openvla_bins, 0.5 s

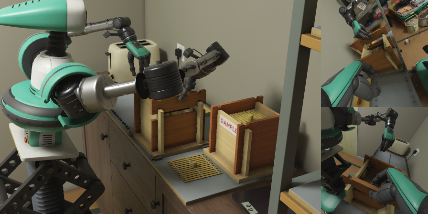R 69 -37 1568, -32 92 22, -45 -35 82, 8, tips 15 37 124, 23 59 126, 5 59 125, -10 40 66, -22 39 59. L -94 -135 1800, 0 91 41, -73 -28 62, 27, tips 15 -26 125, 24 -67 126, 6 -68 126, -10 -40 66, -21 -39 59. Base. Camera 842, 0 -91 -41

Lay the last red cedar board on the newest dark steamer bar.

128 144 136 128 128 128 0 128 128 128 128 128 128 128 128 128 128 128 128 128 128 128 128 128 128 128 128 128 72 128 128 128 128 128 128 128 128 128 128 128 128 128 128 128 128 128 128
